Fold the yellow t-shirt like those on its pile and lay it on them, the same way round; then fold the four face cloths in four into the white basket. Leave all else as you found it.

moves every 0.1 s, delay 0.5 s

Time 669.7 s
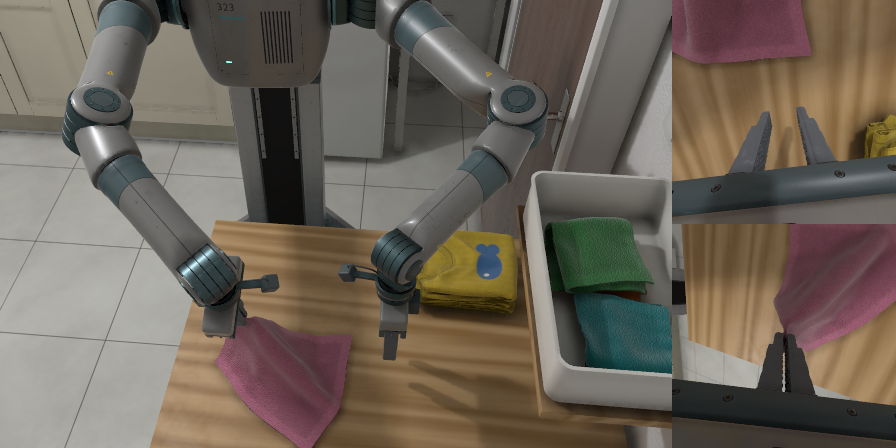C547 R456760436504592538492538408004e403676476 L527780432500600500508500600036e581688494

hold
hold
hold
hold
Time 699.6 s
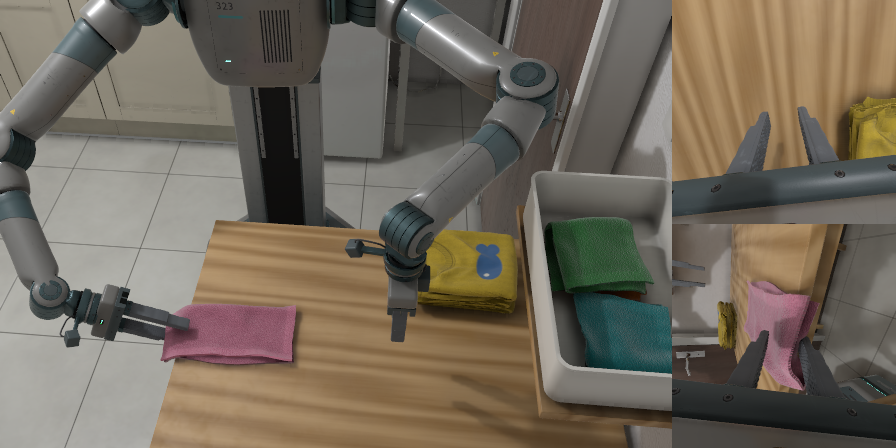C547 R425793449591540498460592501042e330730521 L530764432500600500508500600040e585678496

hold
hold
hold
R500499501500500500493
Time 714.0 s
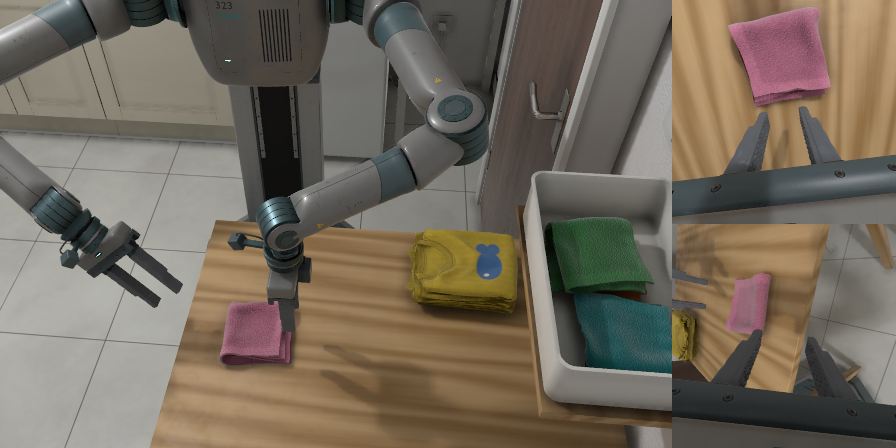C547 R416776459568571480428569502063e312694524 L478773444500600500508500600043e552684479

hold
L499501501
hold
hold
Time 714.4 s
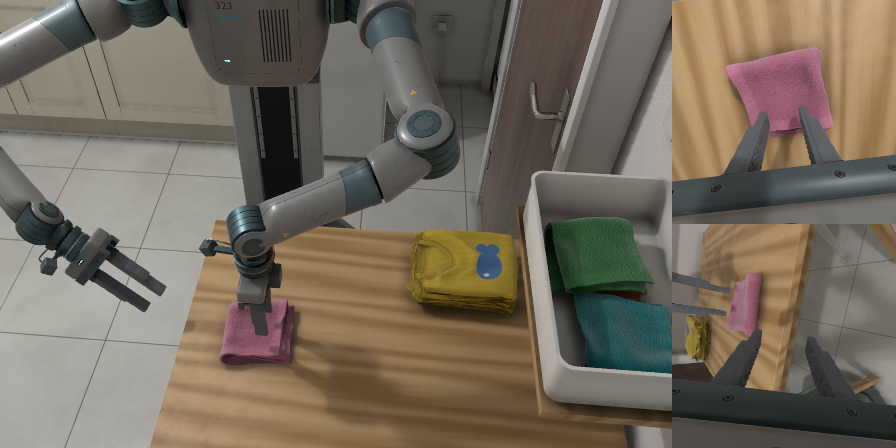C547 R408783462577559475440580503063e307705537 L465781446500600500508500600043e541690477

hold
hold
hold
R502498501
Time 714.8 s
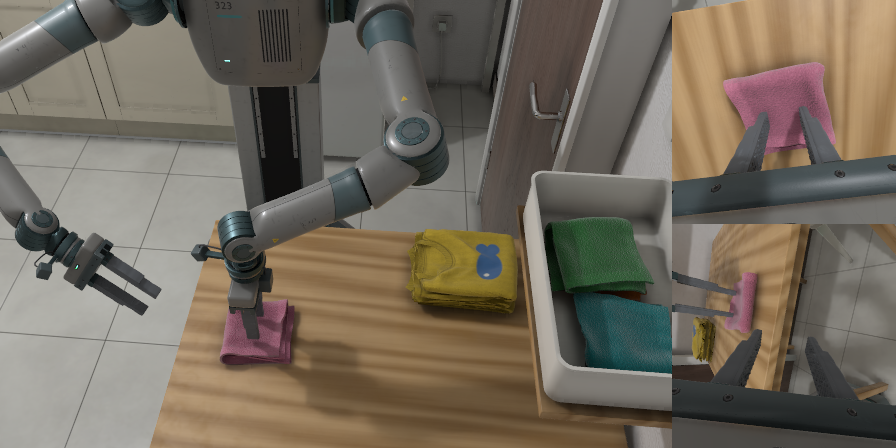C547 R406787463580554472444583502063e307711542 L461785447500600500508500600043e538693477

hold
R502499501
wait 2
L501506501
L501513501
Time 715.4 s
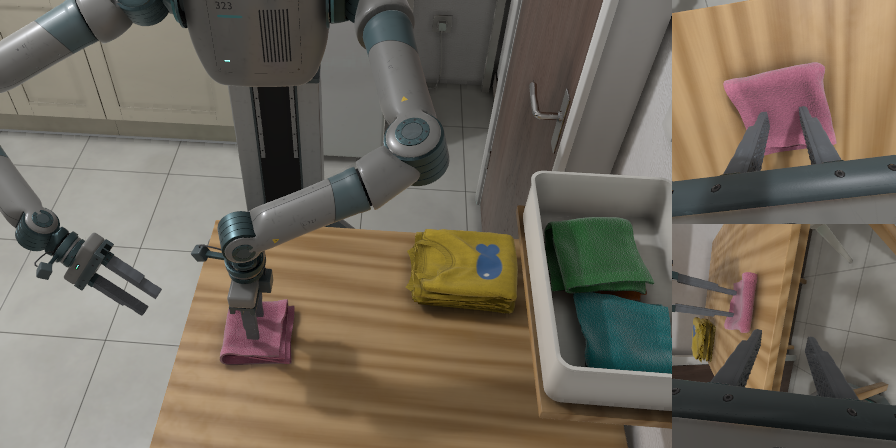C547 R406787463579554472444583502063e307711542 L461785447500600500508500600043e537693477

L501517501
L500514501
L498508501
L494504502
L488503502
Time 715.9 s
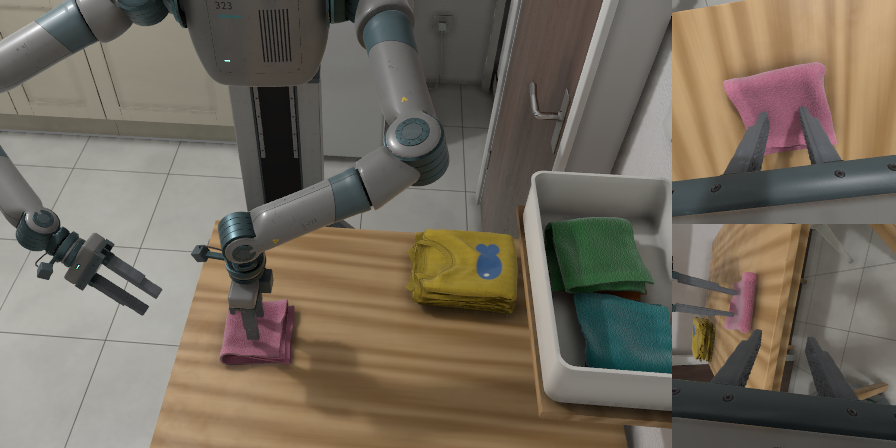C547 R406787463579554472444583502063e307711542 L461786447500600500508500600043e537693477

R501499500 L480503503e479503498
L472502504e473503498
L465502505e466503498
L458502506
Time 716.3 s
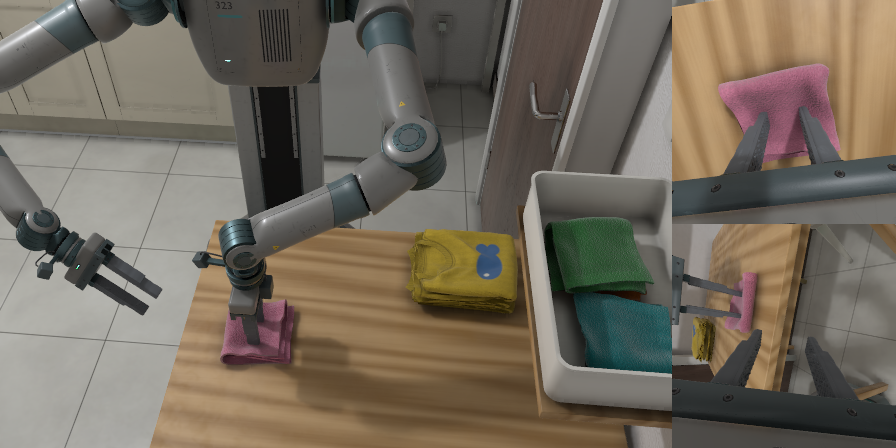C547 R406787463579554472444583502063e307711542 L461790447500600500508500600043e536696477

L452502507
L446502507
L445502507
L458502506
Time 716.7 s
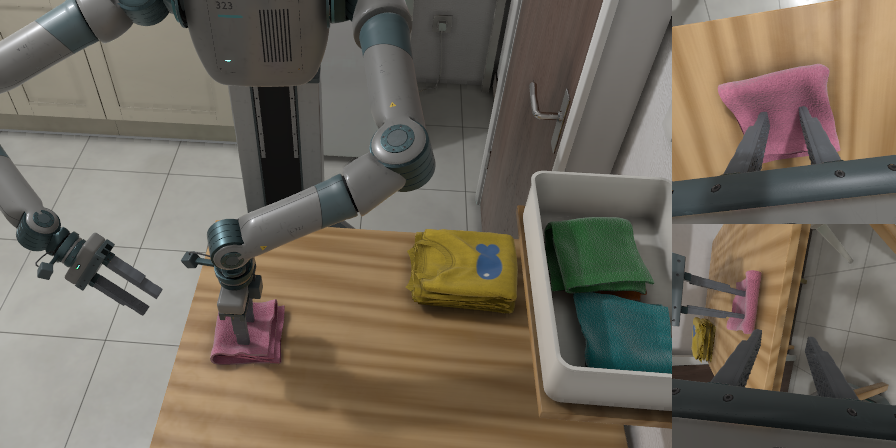C547 R406787463579554472444583502063e307711542 L455790447500600500508500600043e531696476

hold
hold
hold
L499502502
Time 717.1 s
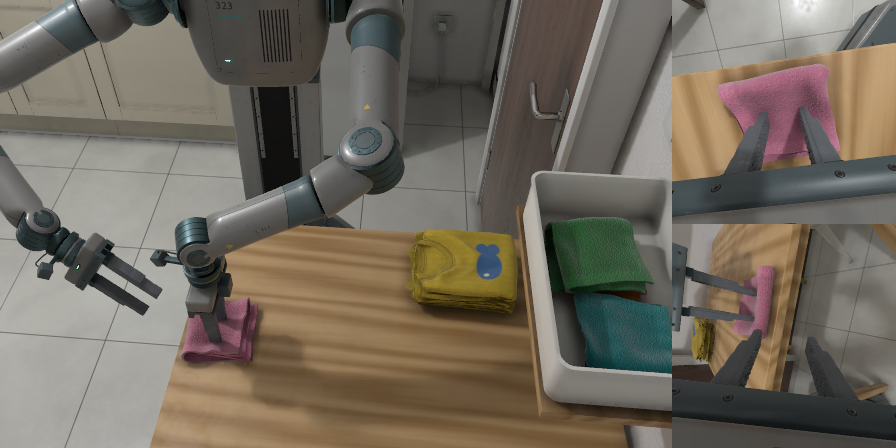C547 R406787463579554472444583502063e307711542 L439790449501600500508500600043e518697476

hold
L499497502500500501503
L500488502
L502479502e504486497
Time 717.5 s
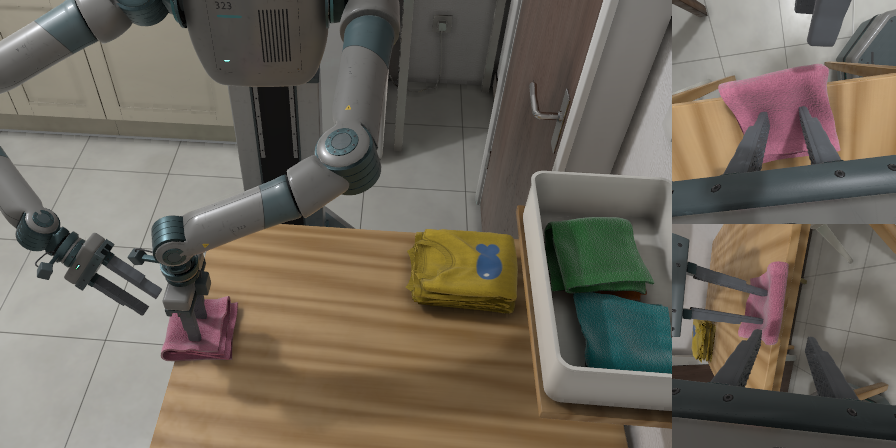C547 R406787463579554472444583502063e307711542 L431790449501600500508500600043e508699477

L503473501
R502499500 L509469500500500502506
R505500499500500499500 L517468499500500506500
R509501497500500498500 L530468497501500509504
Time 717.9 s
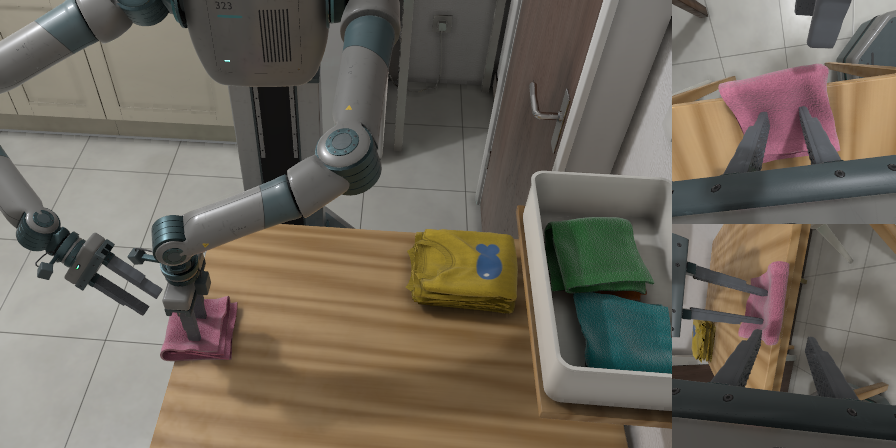C547 R406787463580554472444583502063e307711542 L431790450500600500508500600043e508699477

R514503494500500497500 L544468495501500511500
R517503492500500497500 L554468493502500512503e576488503
R519504491500500497500 L559468493502500513500
R518504492500500497500 L559469493502500513504
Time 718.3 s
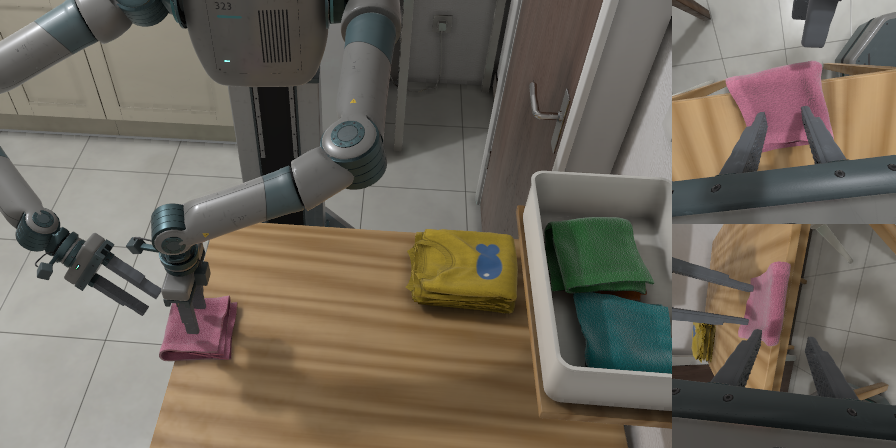C547 R406787463580554472444583502063e307711542 L432782450499600500508500600049e511694476

R517504493e511510487 L557470493501500513500
R517503494 L555470493501500513504
R517503494 L553471493502500514500
R517504494500501499500 L554472493502500514504
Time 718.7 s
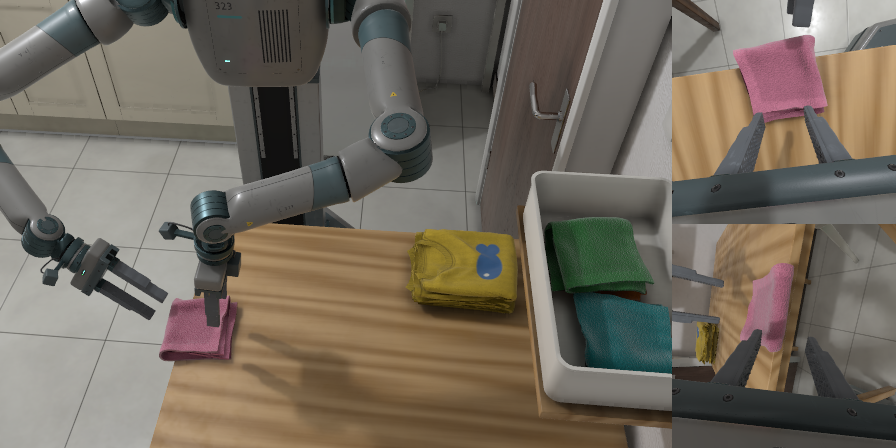C547 R411788461581551472447585502063e309714540 L446772448487599500508501600056e530689475

R517504495 L554473492502500514500
R517504496 L554473492501500514504e555502531
R518503496499500499500 L555473492501500514500e551502532
R515502496 L546478493501500512500e538503526
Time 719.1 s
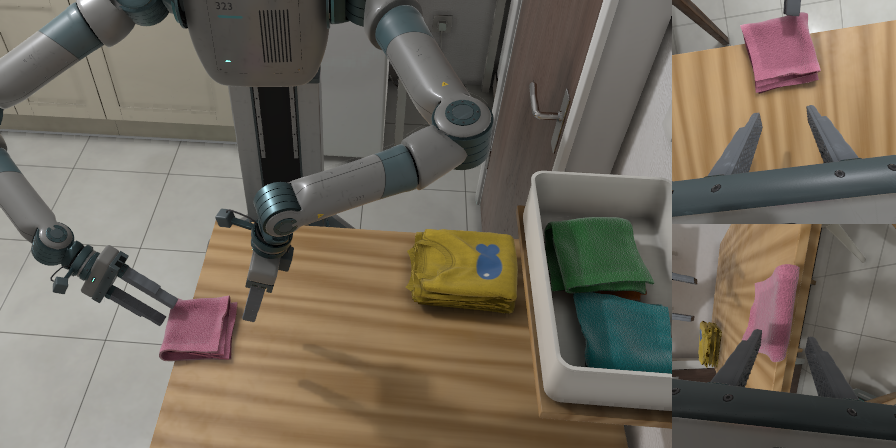C547 R416790458582549472449586502063e312718537 L464762445472596501508501600064e556687481

L530486496e522503516
R504500499500500500500
hold
hold
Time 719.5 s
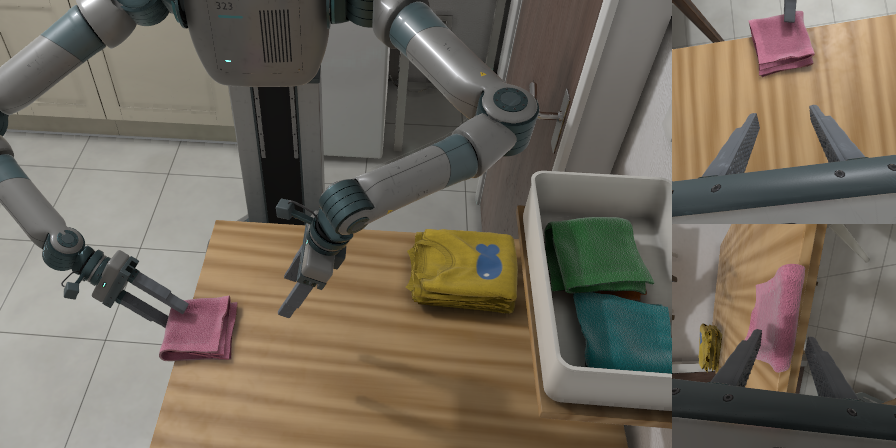C547 R421791457583549472450587502063e315720533 L481753443457590503508500600072e576688491

R500499501
R501499501500500500491
R500498501
hold
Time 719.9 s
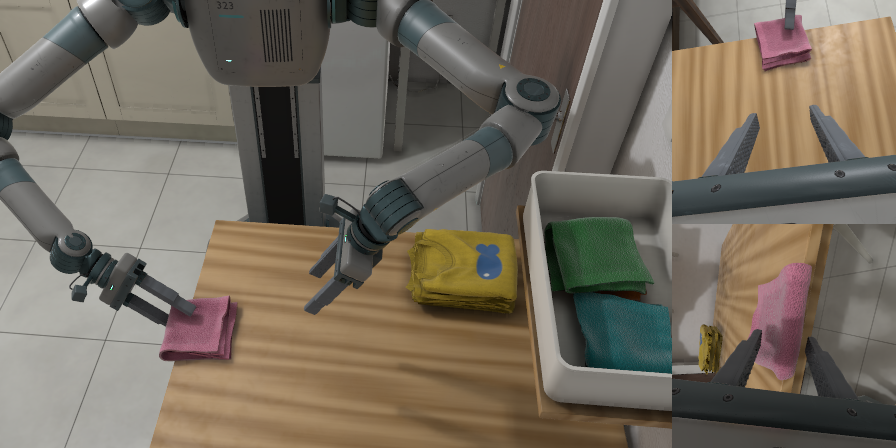C547 R425792456583548472450587502063e317721531 L491749441450586504508500600072e586688498

hold
R500499501500500500489
R499499502
R499498502500500500490
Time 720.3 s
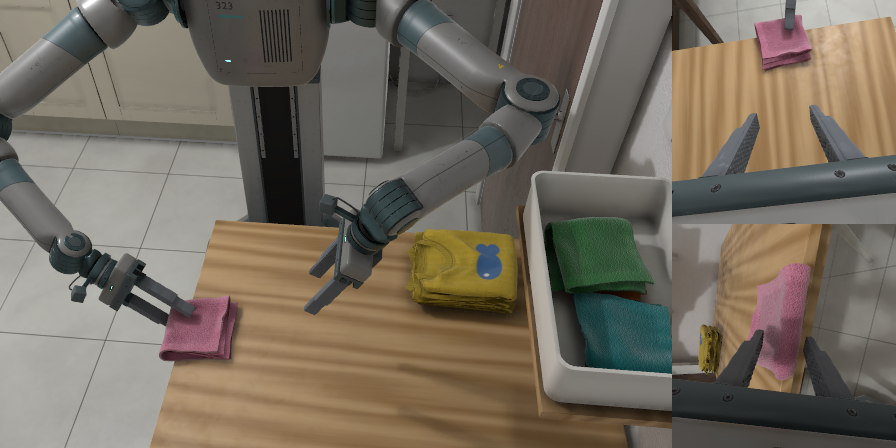C547 R424792455583548472450587502054e317721531 L491749441450586504508500600072e586688498

R498498502
R498497502500500500490
hold
R498498502500500500497
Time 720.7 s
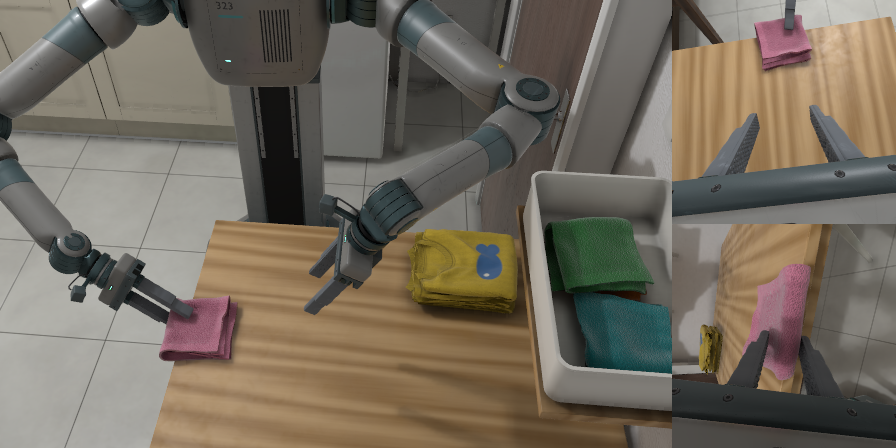C547 R424792455583548472450587502043e317721531 L491749441450586504508500600072e586688498

hold
R499499501500500500490
hold
R500499501
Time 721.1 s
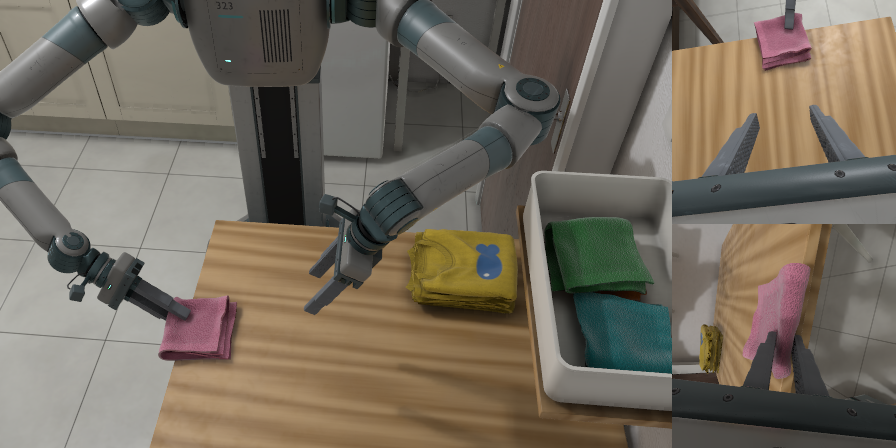C547 R424791456583548472450587502023e317721532 L491749441450586504508500600072e586688498

R500499501
R500499501500500501494
R500499501499500501494
R500500501499500500495
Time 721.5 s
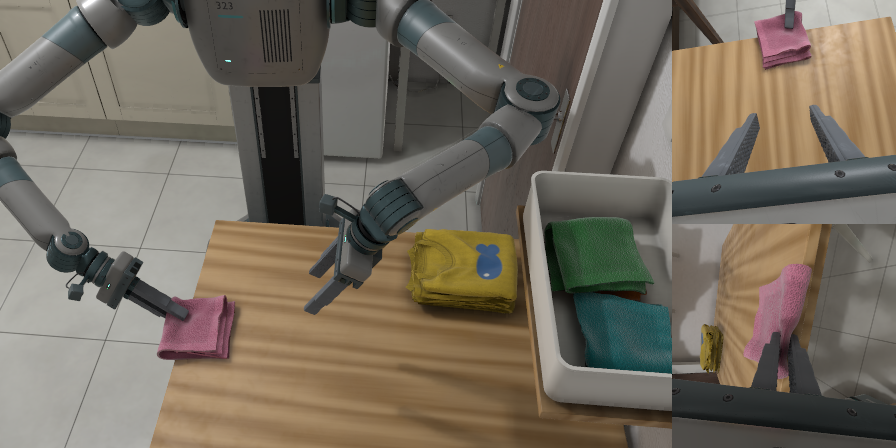C547 R423791456583548472451587502012e316721532 L491749441450586504508500600072e586688498

R500500501500500500495
R500500501500500500495
hold
hold
hold
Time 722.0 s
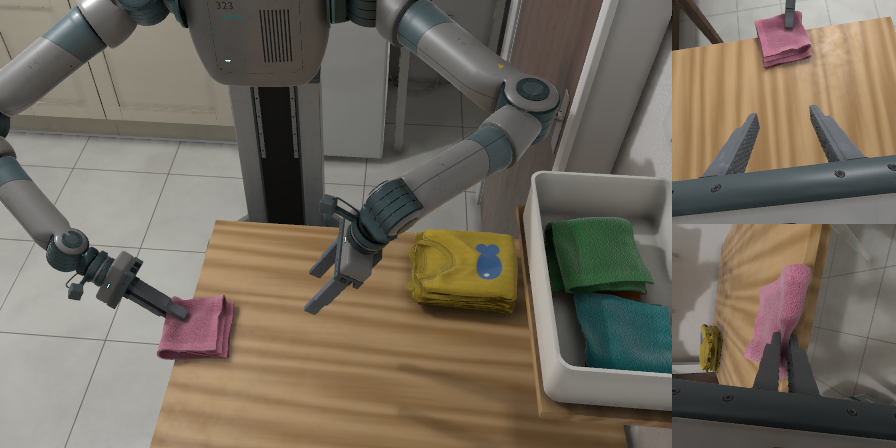C547 R423791456583548472450587502010e316720532 L491749441450586504508500600072e586688498

R504491505502499505500 L499498501
R508482509504497511500e499459473 L497497501500500501500
R508470506503496514500e498447469 L495496501
R502461494498496514500e498446473 L495496502500500502500
R498455482493496512500e500455479 L494495502
R498452473489495510500e502465483 L494495502500500502500
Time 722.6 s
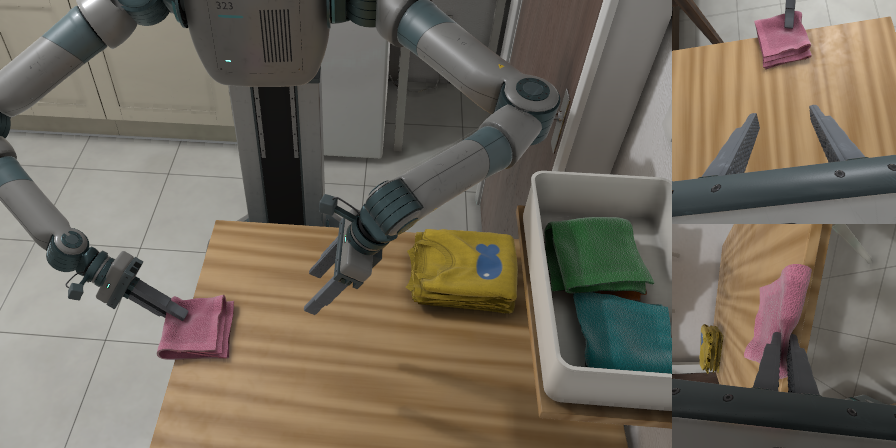C547 R423791456583548472450587502010e316721532 L491749441450586504508500600072e586688498

R504452471487493508500e506472482 L493495502
R511451470485491507500 L493495501500500502500
R517452474485489508500 L493495501
R521455478486487509500 L494495501500500502500
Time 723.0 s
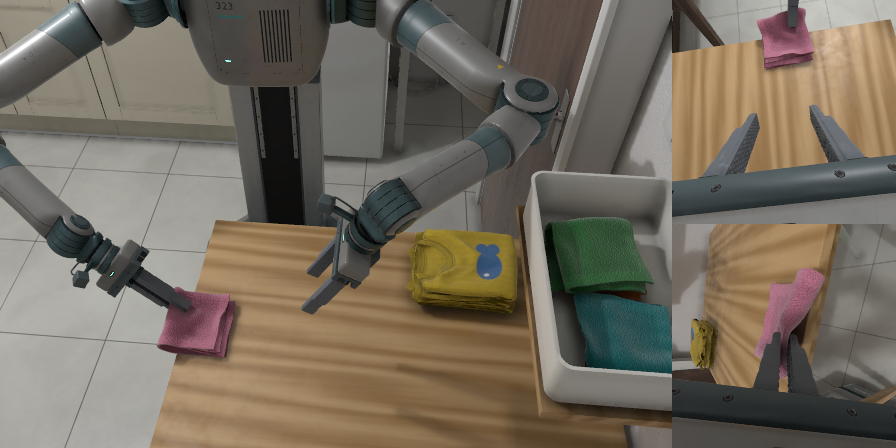C547 R425784457577558475440580501010e315707525 L490748441449586504508500600072e586689497

R524460484487486511500 L494495502
R526466489488484512500 L494495502500500502500
R526472493489483513500 L494496502
R526478496490483513500e526478471 L493496501500500502500
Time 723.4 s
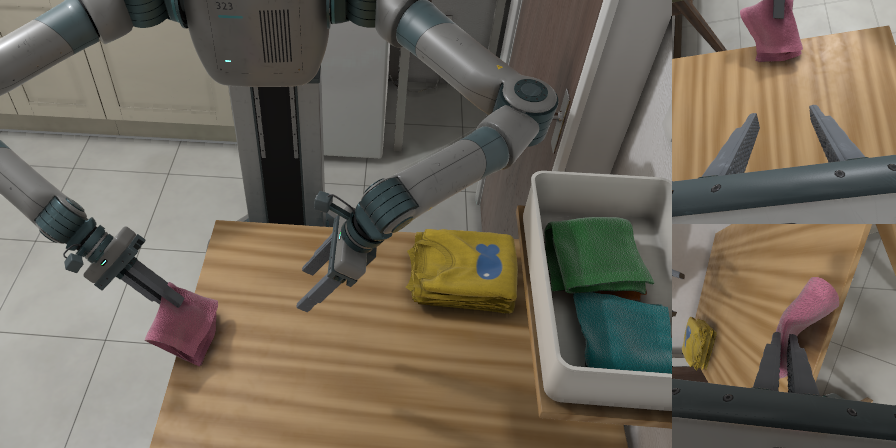C547 R425769448573562472433573487010e316696519 L487747441448585504508500600072e585689497

R524483498491483514500 L493496501
R522487500492483514500 L493495501500500502500
R520490502493483515500 L493495502
R518493503494483515500 L493495502500500502500
